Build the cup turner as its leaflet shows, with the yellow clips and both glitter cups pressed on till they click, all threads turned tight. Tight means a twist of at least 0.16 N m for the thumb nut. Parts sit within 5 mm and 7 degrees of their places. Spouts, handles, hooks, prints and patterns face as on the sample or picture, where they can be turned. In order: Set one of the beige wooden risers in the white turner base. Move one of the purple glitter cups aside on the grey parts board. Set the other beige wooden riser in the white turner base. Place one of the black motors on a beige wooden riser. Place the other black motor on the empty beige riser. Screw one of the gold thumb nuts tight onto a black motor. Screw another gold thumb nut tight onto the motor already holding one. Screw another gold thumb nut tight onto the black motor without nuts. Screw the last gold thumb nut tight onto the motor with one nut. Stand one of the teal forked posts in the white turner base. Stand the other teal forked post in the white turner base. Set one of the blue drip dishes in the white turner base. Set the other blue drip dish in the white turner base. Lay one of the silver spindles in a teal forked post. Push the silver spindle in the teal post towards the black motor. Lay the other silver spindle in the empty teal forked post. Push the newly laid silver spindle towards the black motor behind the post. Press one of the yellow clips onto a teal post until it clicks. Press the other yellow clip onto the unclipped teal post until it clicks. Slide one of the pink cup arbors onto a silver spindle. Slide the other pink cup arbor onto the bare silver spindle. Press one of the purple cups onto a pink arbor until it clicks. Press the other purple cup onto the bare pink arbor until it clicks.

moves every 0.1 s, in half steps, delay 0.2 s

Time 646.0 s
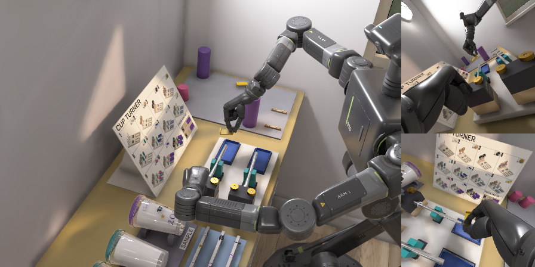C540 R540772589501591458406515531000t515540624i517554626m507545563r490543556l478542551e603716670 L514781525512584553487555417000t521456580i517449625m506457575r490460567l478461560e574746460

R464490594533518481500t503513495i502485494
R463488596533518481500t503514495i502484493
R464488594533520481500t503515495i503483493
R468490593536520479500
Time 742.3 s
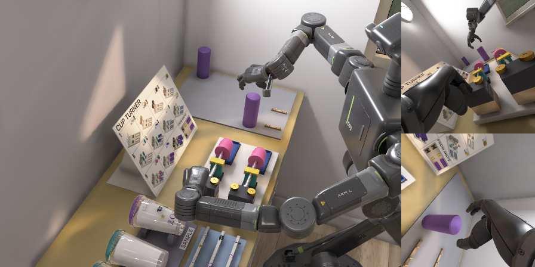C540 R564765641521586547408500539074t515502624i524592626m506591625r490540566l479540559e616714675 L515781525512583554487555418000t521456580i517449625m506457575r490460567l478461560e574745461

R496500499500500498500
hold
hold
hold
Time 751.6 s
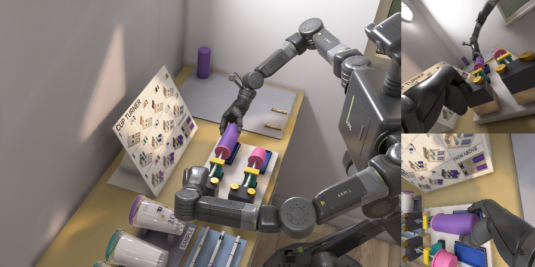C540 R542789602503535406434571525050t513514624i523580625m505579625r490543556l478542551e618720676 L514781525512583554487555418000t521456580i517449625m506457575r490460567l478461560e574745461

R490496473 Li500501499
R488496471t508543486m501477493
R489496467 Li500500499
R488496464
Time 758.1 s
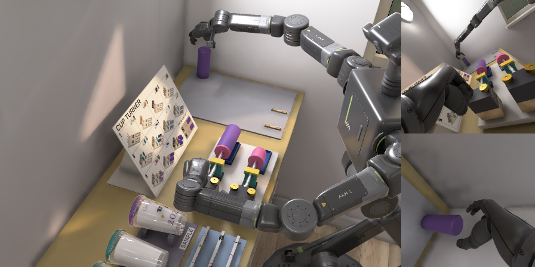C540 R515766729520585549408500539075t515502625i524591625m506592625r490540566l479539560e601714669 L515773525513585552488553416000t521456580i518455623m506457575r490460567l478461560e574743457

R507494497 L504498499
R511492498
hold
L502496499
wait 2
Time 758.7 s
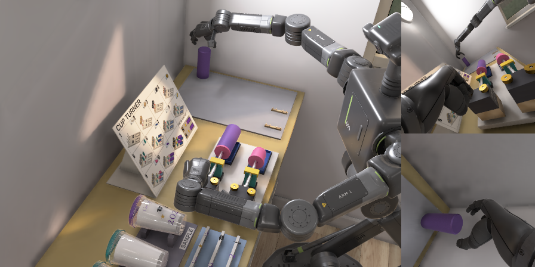C540 R516766729520585549408500538075t515502625i524591625m506592625r490540566l479539560e602714669 L515773525513585552488553416000t521456580i518455623m506457575r490460567l478461560e575743456

hold
R504512499
R505530497
R505548497e489508495
R503552497e485512494
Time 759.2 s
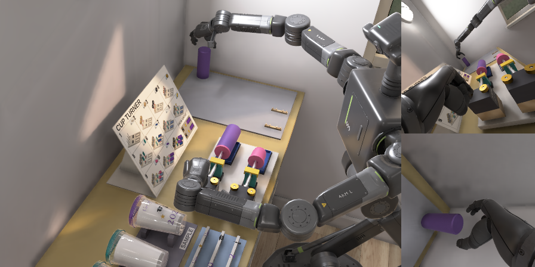C540 R517767730521585549408500539075t515502625i524591625m506592625r490540566l479539560e602714669 L515773525513585552488553416000t521456580i518455623m506457575r490460567l478461560e575743457

R502548499
R501540496
R503522497
R503508497
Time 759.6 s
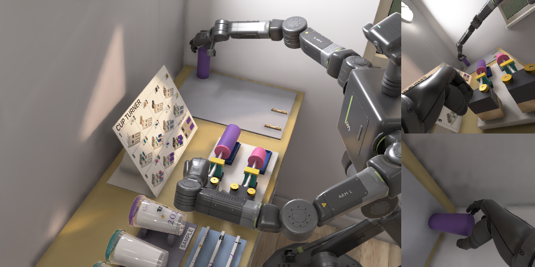C540 R517778729521585549408500539075t515502625i524591625m506592625r490540566l479539560e600716669 L515773525513585552488553416000t521456580i518455623m506457575r490460567l478461560e575743457

hold
R502496499t500502500i500496501m500497501
Rt500508500i500490501m500491501
Rt500511500i500487500m500488500
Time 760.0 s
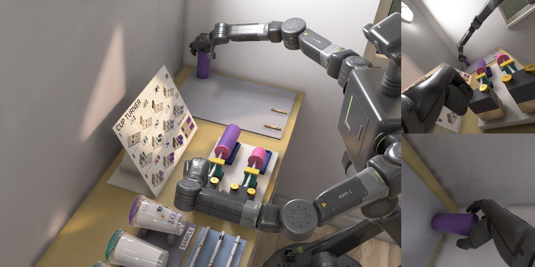C540 R517780729520585549408500539074t515502625i524591625m506592625r490540566l479539560e600717668 L515773525513585552488553416000t521456580i518455623m506457575r490460567l478461560e575743456

Rt500511500m500488500
Rt500510500i500490500m500488500
Rt500498500i500501500m500488500
Rt501514498i499493499m500495498r500500499l500500499
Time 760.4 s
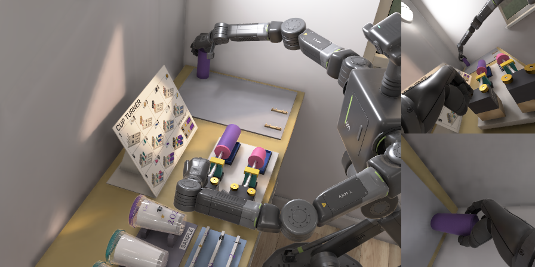C540 R516780729520585549408500539054t515511625i524580625m506579625r490540566l479539560e599717668 L515773525513585552488553416000t521456580i518455623m506457575r490460567l478461560e575743457

Rt502532494i498486497m500490496r500500497l500500497
Rt504546487i498480496m500485494l501500497
Rt504543488m500483494r500500497 L502498499
Rt504544487i498476495m500479493r500500497l501501497
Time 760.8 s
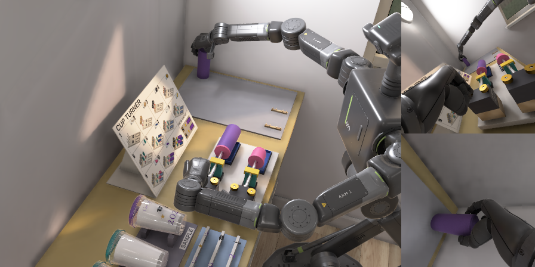C540 R516780729520585549408500539051t515512624i524579625m506577625r490540564l479539558e599717668 L515773525513585552488553416000t521456580i518455623m506457575r490460567l478461560e575743457

hold
Rr500500497
Rr500500497l500500498
R503486495 L509490496500498500500
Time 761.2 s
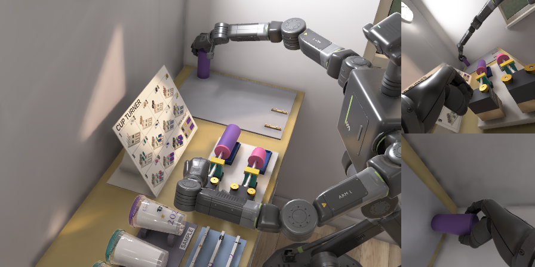C540 R517780729520585549408500539050t514513624i524578625m507577625r490540561l479540555e600717668 L515773525513585552488553416000t521456580i518455623m506457575r490460567l478461560e575743457

R506464491498500500500t506544486r500501497l500500498 L518476494500496502500
R516454473492504500500 L539470484500490502500e534500432
R533462448480508499500 L566478474500484502500e560508401
R544478426471510500500m499479493r499501499l500501499 L590490465500478502500e582514384
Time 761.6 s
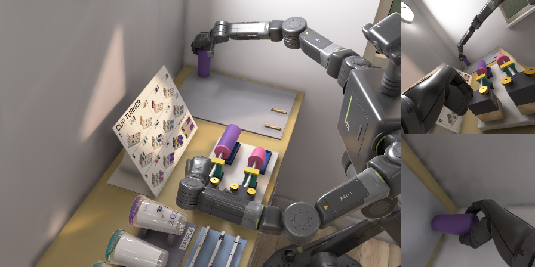C540 R517777729521585548408501539050t514513624i524578625m507577625r491541558l479540553e600717669 L516771525512585552489553416000t521456580i518455623m506457575r490460567l478461560e576743454

R549490411463512500500 L606494461501474502500e599512381
R553500403461514499500 L609496464501474502500
R556506400457516498500r500501499l500501499 L595512469500476502500
R556508400457516498500 L573530478500484500500
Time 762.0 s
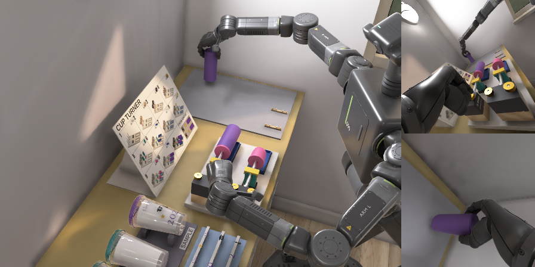C540 R525773714523593529411509544050t515513624i524579625m506577625r490542557l479541552e610714673 L532769518502585552501552415000t521456580i518455623m506457575r490460567l478461560e590745434

R556508400457516498500 L542546487500490500500
R554508398457516498500 L518552494
R556508398457516498500 L503542497
R556508400457514498500 L499530498502502500500
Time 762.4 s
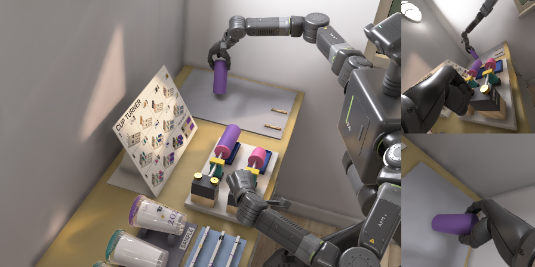C540 R535775695525597502415521549050t515513624i524579625m506577625r490542556l478542551e621714676 L545775515496585552510552415000t521456580i518455623m506457575r490460567l478461560e605746421

R556508398457514498500 L500522498
R556510398457516498500 L502518499
R556510398457516498500 L502512499
R556512400457516498500
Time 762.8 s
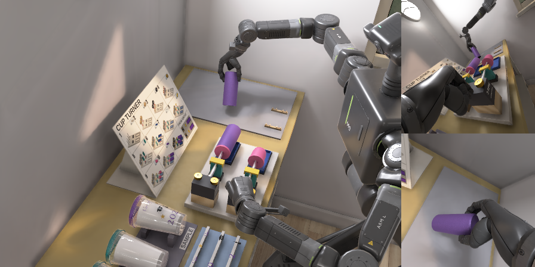C540 R546777675525593474420535549050t515513624i524579625m506577625r490542556l478542551e631716678 L544780515496585553509553416000t521456580i518455623m506457575r490460567l478461560e606749422

R554510398457514498500e555514500 Li499499500e500502502
R554512400457514498500
R554510398457514498500
R556514398457516498500 Li499498501
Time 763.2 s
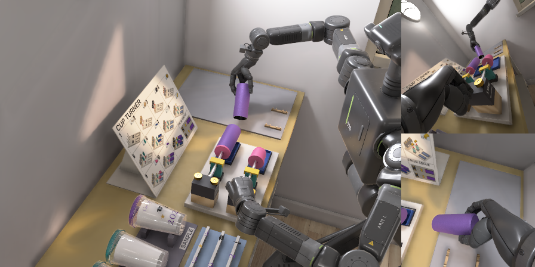C540 R557779655522582447425549545050t515513624i524579625m506577625r490542556l478542551e641717679 L545780514496585553509553416000t521456580i518455624m506457575r490460567l478461560e607749422

R554514398457516498500t506544486r500501500
R554514398457516498500e554510488 Li499497501
R554512398457514498500e552510487 Li499496501
R552514399459514499500e546512486
